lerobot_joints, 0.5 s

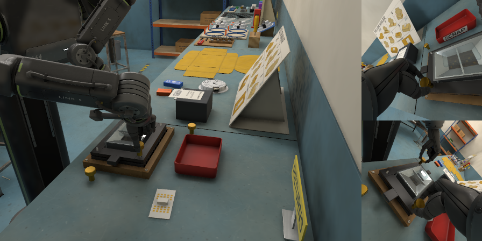R joints 88 31 -102 66 132 -76 -94, 541 -126 83, 0 0 -100, -50 87 0, 11, tips 12 23 104, 12 55 105, 6 37 53, -9 35 47, -18 35 43. L joints 116 -5 -126 118 86 -81 163, 382 10 83, 0 0 -100, -69 -72 0, 11, tips 14 -23 104, 13 -55 106, 6 -38 53, -9 -36 47, -19 -36 42. Torso joints 661. Base. Camera 929 -600 473, -43 77 -47, 87 49 -1
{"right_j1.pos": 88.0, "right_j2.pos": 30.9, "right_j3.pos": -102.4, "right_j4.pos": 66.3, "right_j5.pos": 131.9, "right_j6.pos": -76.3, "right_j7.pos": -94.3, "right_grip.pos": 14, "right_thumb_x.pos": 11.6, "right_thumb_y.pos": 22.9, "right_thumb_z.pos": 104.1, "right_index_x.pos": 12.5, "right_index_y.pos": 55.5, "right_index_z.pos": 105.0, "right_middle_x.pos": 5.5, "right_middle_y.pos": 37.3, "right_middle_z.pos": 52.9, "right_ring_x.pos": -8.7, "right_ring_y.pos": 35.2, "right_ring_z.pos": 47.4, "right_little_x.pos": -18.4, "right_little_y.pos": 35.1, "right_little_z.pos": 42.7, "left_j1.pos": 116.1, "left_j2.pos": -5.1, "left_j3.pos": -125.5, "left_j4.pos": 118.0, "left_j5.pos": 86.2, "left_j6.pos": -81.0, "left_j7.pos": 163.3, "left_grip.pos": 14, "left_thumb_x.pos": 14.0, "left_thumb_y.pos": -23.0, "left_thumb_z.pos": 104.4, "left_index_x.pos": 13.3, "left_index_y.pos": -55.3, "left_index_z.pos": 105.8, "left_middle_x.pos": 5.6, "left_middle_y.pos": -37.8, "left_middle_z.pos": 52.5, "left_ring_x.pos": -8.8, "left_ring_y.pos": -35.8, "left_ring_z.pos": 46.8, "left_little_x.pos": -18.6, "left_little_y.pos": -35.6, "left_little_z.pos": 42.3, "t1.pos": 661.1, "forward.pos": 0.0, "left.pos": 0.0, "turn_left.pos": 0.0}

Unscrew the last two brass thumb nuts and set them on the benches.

{"right_j1.pos": 88.2, "right_j2.pos": 31.0, "right_j3.pos": -102.3, "right_j4.pos": 66.7, "right_j5.pos": 132.0, "right_j6.pos": -76.0, "right_j7.pos": -93.4, "right_grip.pos": 0, "right_thumb_x.pos": 12.2, "right_thumb_y.pos": 34.8, "right_thumb_z.pos": 100.9, "right_index_x.pos": 14.6, "right_index_y.pos": 41.4, "right_index_z.pos": 100.7, "right_middle_x.pos": 5.5, "right_middle_y.pos": 37.4, "right_middle_z.pos": 52.9, "right_ring_x.pos": -8.9, "right_ring_y.pos": 35.4, "right_ring_z.pos": 47.4, "right_little_x.pos": -18.1, "right_little_y.pos": 35.1, "right_little_z.pos": 42.6, "left_j1.pos": 116.6, "left_j2.pos": -4.6, "left_j3.pos": -125.3, "left_j4.pos": 118.5, "left_j5.pos": 86.3, "left_j6.pos": -81.1, "left_j7.pos": 163.1, "left_grip.pos": 0, "left_thumb_x.pos": 14.2, "left_thumb_y.pos": -36.9, "left_thumb_z.pos": 100.5, "left_index_x.pos": 15.4, "left_index_y.pos": -39.3, "left_index_z.pos": 100.7, "left_middle_x.pos": 5.6, "left_middle_y.pos": -37.8, "left_middle_z.pos": 52.5, "left_ring_x.pos": -9.0, "left_ring_y.pos": -36.0, "left_ring_z.pos": 46.6, "left_little_x.pos": -18.3, "left_little_y.pos": -35.6, "left_little_z.pos": 42.2, "t1.pos": 661.1, "forward.pos": 0.0, "left.pos": 0.1, "turn_left.pos": 0.0}
